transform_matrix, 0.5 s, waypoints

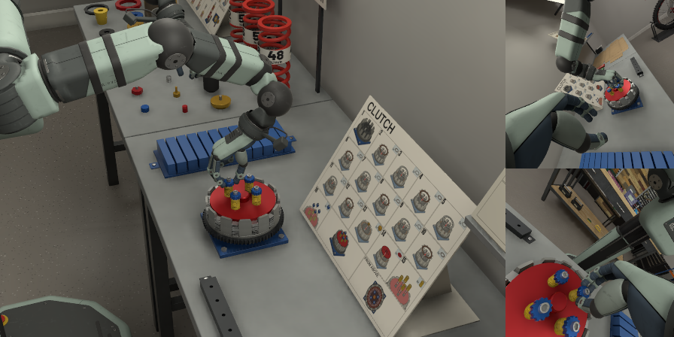R 474 -216 120, 0 -2 -100, -98 19 0, 15, tips 12 27 104, 20 54 105, 5 54 104, -9 36 47. L 458 31 252, -5 -26 -97, -51 84 -20, 29, tips 13 -18 105, 20 -60 105, 5 -60 106, -8 -34 55. Base. Camera 95 -1469 1054, 27 78 -57, 94 -33 -1
right matrix: -0.190 -0.982 -0.004 0.474 -0.982 0.190 -0.015 -0.216 0.016 0.001 -1.000 0.120; gripper: 0.015; thumb: 0.012 0.027 0.104; index: 0.020 0.054 0.105; middle: 0.005 0.054 0.104; ring: -0.009 0.036 0.047
left matrix: -0.859 -0.510 -0.049 0.458 -0.482 0.837 -0.257 0.031 0.172 -0.198 -0.965 0.252; gripper: 0.029; thumb: 0.013 -0.018 0.105; index: 0.020 -0.060 0.105; middle: 0.005 -0.060 0.106; ring: -0.008 -0.034 0.055
base: 0.000 0.000 0.000

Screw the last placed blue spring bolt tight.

right matrix: -0.264 -0.965 -0.005 0.473 -0.964 0.264 -0.005 -0.218 0.007 0.003 -1.000 0.124; gripper: 0.020; thumb: 0.012 0.023 0.104; index: 0.020 0.057 0.105; middle: 0.005 0.056 0.105
left matrix: -0.859 -0.509 -0.049 0.458 -0.482 0.837 -0.258 0.031 0.172 -0.198 -0.965 0.253
